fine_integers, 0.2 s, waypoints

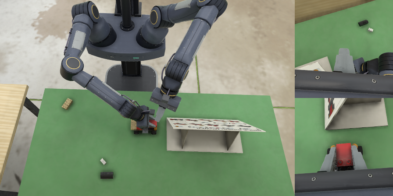R 544 168 76, -1 58 -82, 100 1 0, 31. L 623 176 353, 53 -25 -81, -42 -91 0, 0. Base. Camera 949 111 1214, -44 2 -90, -2 100 3
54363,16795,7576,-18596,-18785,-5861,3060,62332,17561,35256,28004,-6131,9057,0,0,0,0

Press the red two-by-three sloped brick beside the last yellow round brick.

54408,16799,7378,-18597,-18787,-5858,0,62337,17565,35254,28006,-6133,9057,0,0,7,1
